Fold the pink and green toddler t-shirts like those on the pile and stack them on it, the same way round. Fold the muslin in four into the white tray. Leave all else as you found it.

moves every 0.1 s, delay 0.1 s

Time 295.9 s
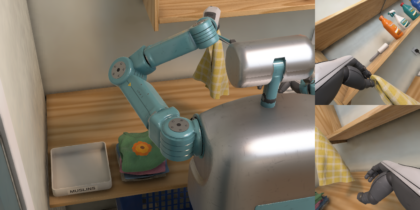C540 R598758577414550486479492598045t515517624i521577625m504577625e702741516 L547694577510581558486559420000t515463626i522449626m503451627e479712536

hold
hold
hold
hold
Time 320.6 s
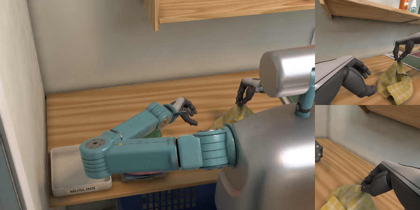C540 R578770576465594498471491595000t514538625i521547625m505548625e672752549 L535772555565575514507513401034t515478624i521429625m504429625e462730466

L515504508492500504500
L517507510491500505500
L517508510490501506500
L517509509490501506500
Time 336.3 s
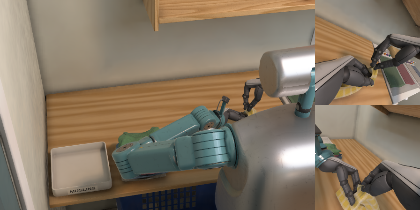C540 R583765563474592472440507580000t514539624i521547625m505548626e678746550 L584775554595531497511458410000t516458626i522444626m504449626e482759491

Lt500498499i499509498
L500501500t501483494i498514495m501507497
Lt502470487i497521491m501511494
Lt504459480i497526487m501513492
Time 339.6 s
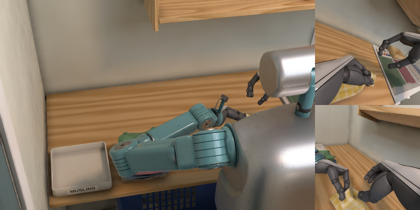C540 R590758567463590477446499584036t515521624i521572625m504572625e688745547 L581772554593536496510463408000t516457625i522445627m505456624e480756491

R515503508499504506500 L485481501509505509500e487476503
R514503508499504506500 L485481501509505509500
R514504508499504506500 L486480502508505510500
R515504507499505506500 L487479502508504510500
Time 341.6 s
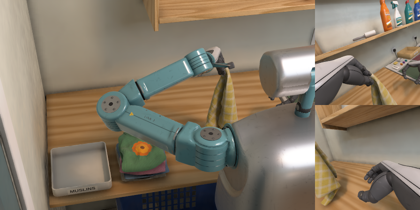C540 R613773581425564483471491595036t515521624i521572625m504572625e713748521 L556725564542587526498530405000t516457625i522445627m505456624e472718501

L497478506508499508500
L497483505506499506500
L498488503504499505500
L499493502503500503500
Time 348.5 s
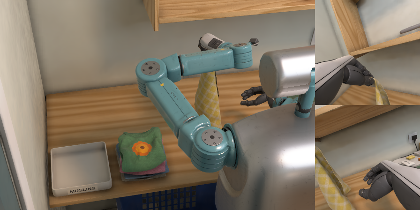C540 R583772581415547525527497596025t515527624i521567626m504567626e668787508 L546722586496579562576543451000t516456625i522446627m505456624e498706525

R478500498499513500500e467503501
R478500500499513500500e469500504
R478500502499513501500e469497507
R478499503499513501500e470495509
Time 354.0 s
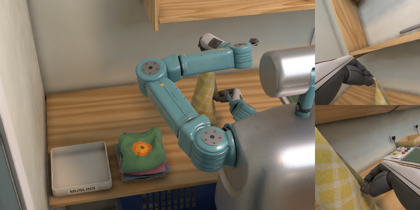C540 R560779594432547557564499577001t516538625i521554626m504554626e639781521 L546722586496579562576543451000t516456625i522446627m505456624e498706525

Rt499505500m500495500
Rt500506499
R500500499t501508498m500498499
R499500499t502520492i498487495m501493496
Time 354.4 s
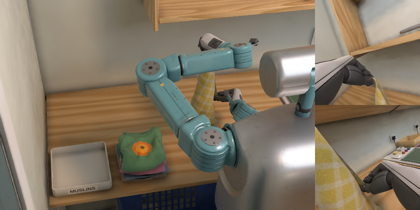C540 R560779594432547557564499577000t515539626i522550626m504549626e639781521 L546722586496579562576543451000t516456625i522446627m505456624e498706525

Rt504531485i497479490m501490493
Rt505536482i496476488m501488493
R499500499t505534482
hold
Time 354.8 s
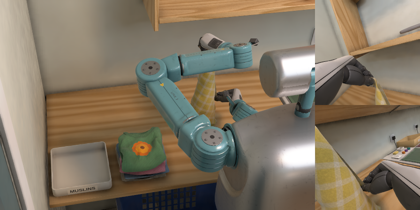C540 R560779593432547557564499577000t514542624i521549625m503547624e639781520 L546722586496579562576543451000t516456625i522446627m505456624e498706525

hold
hold
hold
hold
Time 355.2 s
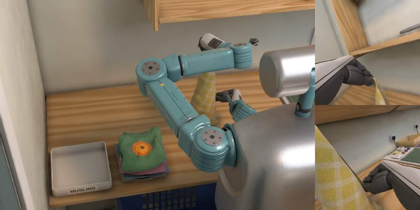C540 R560779593432547557564499577000t515542624i522548625m505547625e639782520 L546722586496579562576543451000t516456625i522446627m505456624e498706525

R504499500499498499500
R509497500499495498500
R513495500499493497500
R515493500500492496500
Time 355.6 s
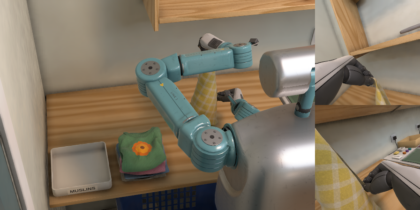C540 R561778593431548554562499579000t515542624i522548625m505547625e641782521 L546722586496579562576543451000t516456625i522446627m505456624e498706525

R515493500500491496500
R515493500499490496500e526496511
R516493500499490496500e527494512
R516493500499491496500
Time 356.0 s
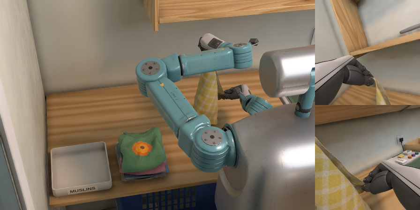C540 R567776593428553545551497586000t514543624i522548625m505547625e651781524 L546722586496579562576543451000t516456625i522446627m505456624e498706525

R513494500500492496500
R509496500500494497500
R505498500
R502499500
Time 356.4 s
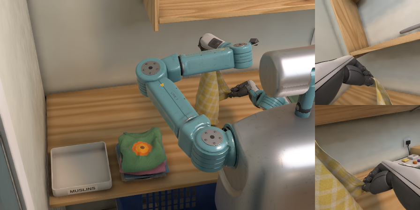C540 R573773592426557536540494591000t514543624i522548625m505548625e660779528 L546722586496579562576543451000t516456625i522446627m505456624e498706525

hold
hold
R500500501500499500500
hold
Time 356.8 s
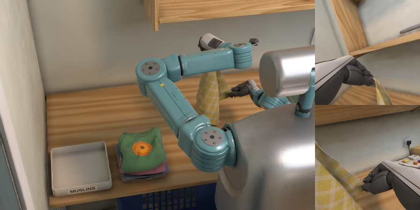C540 R573773592426557536540494592000t514543624i522548625m505548626e661779528 L546722586496579562576543451000t516456625i522446627m505456624e498706525

hold
hold
hold
hold
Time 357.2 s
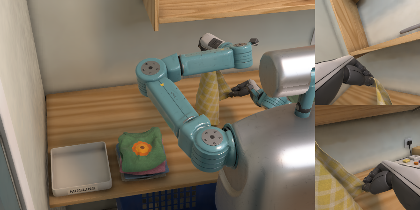C540 R573773592426557535539494592000t514543624i522548625m505548626e661778528 L546722586496579562576543451000t516456625i522446627m505456624e498706525

hold
hold
hold
hold
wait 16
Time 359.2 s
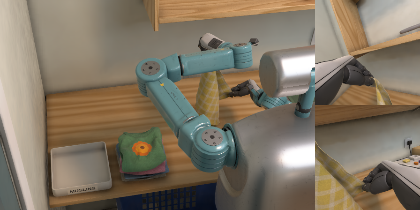C540 R573773592426557535539494592000t514543624i522548625m505548626e661778528 L546722586496579562576543451000t516456625i522446627m505456624e498706525

hold
hold
hold
hold
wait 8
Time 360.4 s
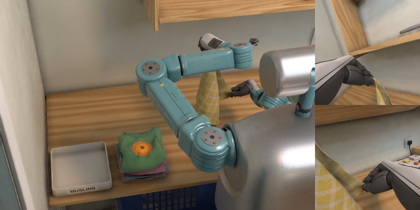C540 R573773592426557535539494592000t514543624i522548625m505548626e661778528 L546722586496579562576543451000t516456625i522446627m505456624e498706525

hold
hold
hold
hold
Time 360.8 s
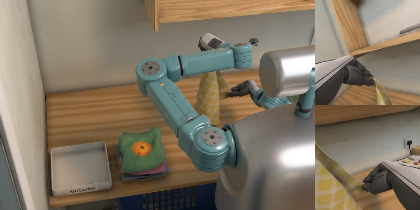C540 R573773592426557535539494592000t514543624i522548625m505548626e661778528 L546722586496579562576543451000t516456625i522446627m505456624e498706525

hold
hold
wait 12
R502498500 L499500500500501500500e498496498
R504497500500498499500 L498500499500502500500e496493496
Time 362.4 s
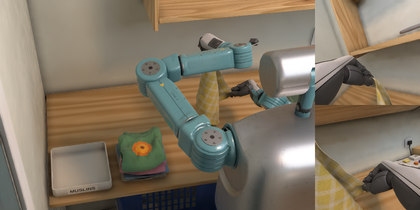C540 R573773592426557535539495592000t514543624i522548625m505548626e661778528 L546722586496579562576543451000t516456625i522446627m505456624e498706525

R506494500501496497500 L497499498499503500500e492493494
R509490500501494496500 L496499497498505500500e490493492
R512487499501492495500 L495499496498507500500e487496490
R514485499502491494500 L495498495498508500500e486498489
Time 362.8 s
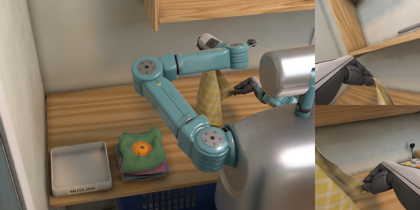C540 R577770592426560531532492594000t514544624i522548625m505548626e665777530 L545722585500580561573542445000t516456625i522446627m505456624e495704523

R515484498502491493500 L495499495497508500500
R515483498502490493500 L495500495497508500500
R514483498502490494500 L495500494498508500500
R514483498502490494500 L496499494498508500500
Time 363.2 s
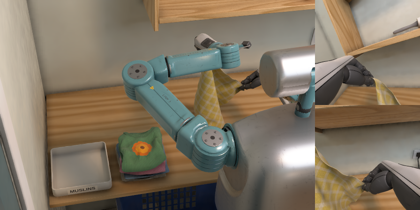C540 R583763591429566522518486597000t514544624i522548625m505548626e674770535 L543721583507582557565540436000t516456625i522446627m505456624e488703518

R513482497501490494500 L497499494497508501500
R513482497501491493500 L498499494497508501500
R513481496503491493500 L499500493498509501500
R512480496504492493500 L499501493498510501500
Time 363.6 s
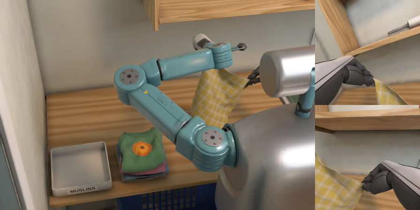C540 R589756590433572515503483598000t514544624i522548625m505548626e681762539 L542721580512584553557538427000t516456625i522446627m505456624e483704513

R511479495504493492500 L500500492498511502500
R511479494505494491500e511479510 L500501492498511503500
R511479493505494492500e512479508 L500502492497511503500
R511479492505494492500 L501503491497511502500
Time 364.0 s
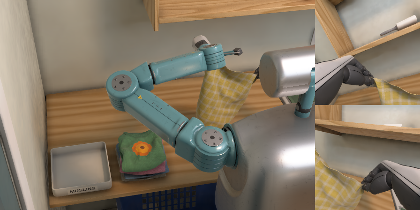C540 R594747587440579514491476597000t514544624i522548625m505549626e687754542 L542722576517586548543537418000t516456625i522447627m505456624e478705508

R511478491505495492500 L501502490498512502500
R510478491505495492500 L501503490498512502500
R509479491505494492500 L501504490498511502500
R509480490505494491500 L502505489498511503500
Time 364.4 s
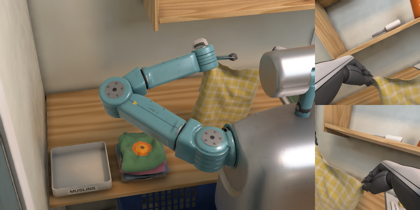C540 R599738584449584515480470593000t514544624i522548625m505549626e690746545 L543723572522588542527535410000t516456625i521447627m505456624e474707502

R509482489505495491500 L503506488498511503500
R508483488505496491500 L504507487499511503500
R507486488504497492500 L504507488499510503500
R505489489504497493500 L504507490499508502500
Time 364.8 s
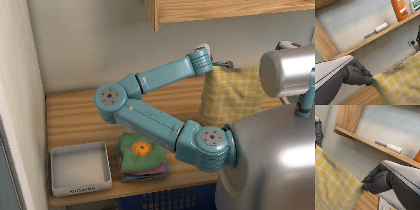C540 R603731579459589519470467589000t514544624i522548625m505549626e692738547 L545726566524590536511535407000t516456625i521447627m505456624e470708497

R504492492503498495500 L503506493500505501500
R502495495 L502504496500503501500
R501498498500499499500
hold
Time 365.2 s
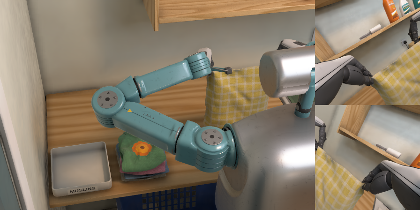C540 R605728576463591521466466587000t514545624i522548625m505549626e691734549 L546728564525591534504534406000t516456625i522447627m505456624e469710495

hold
hold
hold
hold
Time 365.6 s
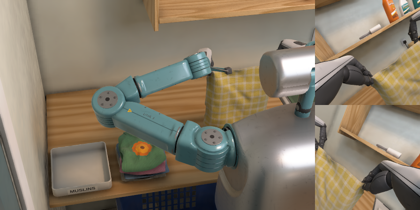C540 R605728576464591521465466587000t514545623i522549625m505549626e692734549 L546728564525591534504534406000t516456625i521447627m505456624e469710495

hold
hold
hold
hold
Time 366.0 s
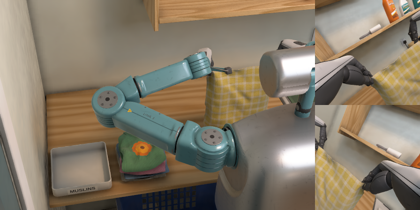C540 R605728576464591521465466587000t514545623i522549625m505549626e692734549 L546728564525591534504534406000t516456625i522447627m505456624e469710495

hold
hold
hold
hold
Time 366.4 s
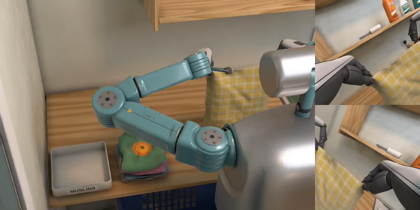C540 R605728576464591521465466587000t514545624i522549625m505549626e692734549 L546728564525591534504534406000t516456625i522447627m505456624e469710495

hold
hold
hold
hold
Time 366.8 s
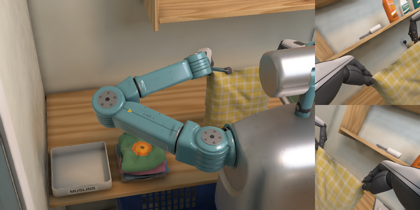C540 R605728576464591521465466587000t514545623i522549625m505548626e692734549 L546728564525591534504534406000t516456625i522447627m505456624e469710495

hold
hold
hold
hold
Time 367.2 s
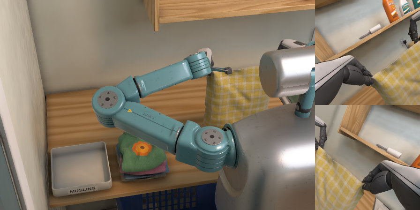C540 R605728576464591521465466587000t514545623i522549625m505548626e692734549 L546728564525591534504534406000t516456625i522447627m505456624e469710495

hold
hold
hold
hold
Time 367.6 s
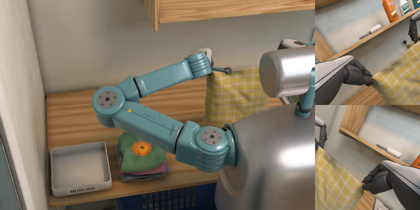C540 R605728576464591521465466587000t514545623i522549625m505548626e692734549 L546728564525591534504534406000t516456625i521447627m505456624e469710495

hold
hold
hold
hold
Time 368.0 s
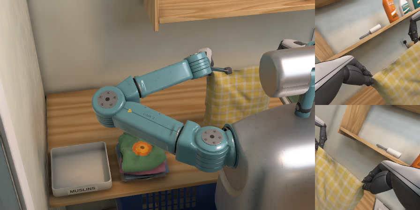C540 R605728576464591521465466587000t514545623i522549625m505549626e692734549 L546728564525591534504534406000t516456625i522447627m505456624e469710495

hold
hold
hold
hold
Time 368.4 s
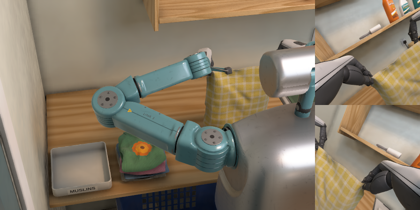C540 R605728576464591521465466587000t514545623i522549625m505549626e692734549 L546728564525591534504534406000t516456625i522447627m505456624e469710495

hold
hold
hold
hold
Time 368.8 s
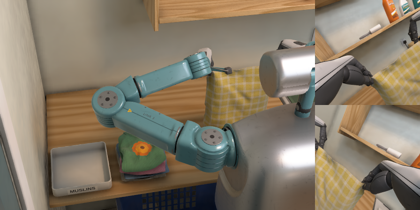C540 R605728576464591521465466587000t514546623i522549625m505550627e692734549 L546728564525591534504534406000t516456625i522447627m505456624e469710495

hold
hold
hold
hold
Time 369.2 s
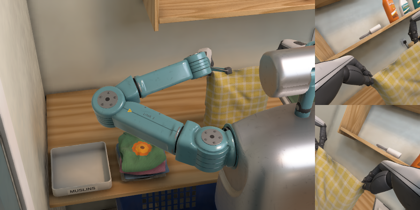C540 R605728576464591521465466587000t514545623i522549625m505550627e692734549 L546728564525591534504534406000t516456625i522447627m505456624e469710495

hold
hold
hold
hold
hold
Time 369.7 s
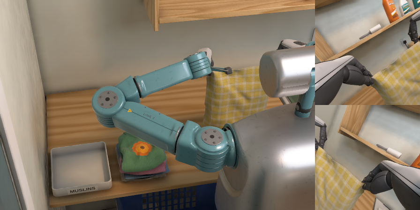C540 R605728576464591521465466587000t514545623i522549625m505550627e692734549 L546728564525591534504534406000t516456625i522447627m505456624e469710495

R499500503 L500500503
R499500507 L499500507
R498500513501500500500 L498500513500500501500
R498501519 L498500519501500501500
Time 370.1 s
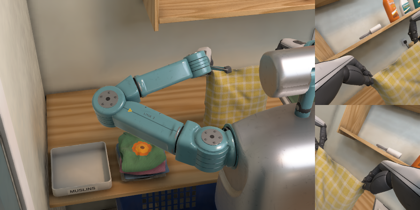C540 R604728578464591521465466587000t514545623i522549625m505550627e691734549 L545728566525591534504534406000t516456625i522447627m505456624e469710495

R497501525501501499500 L498501525
R497501530501501499500 L497502529501500501500
R496501532 L496502532
R497502532502500499500 L496502532501499501500
